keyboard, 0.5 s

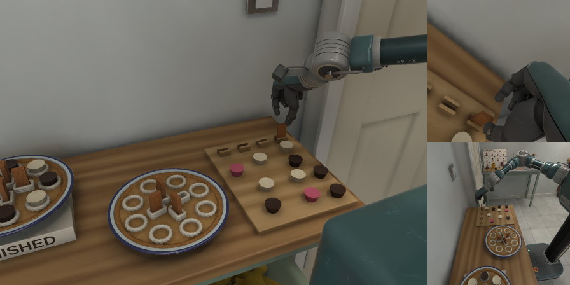R 170 443 777, -1 100 6, -40 -6 92, 19, tips 15 23 124, 15 71 126, 6 44 74, -10 40 66, -22 39 60. Base. Camera 528, 0 56 83, 100 0 0

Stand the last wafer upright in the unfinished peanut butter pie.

> f19 s1 k1 e1 x10 thumb 0 6 -1 index 1 -8 0
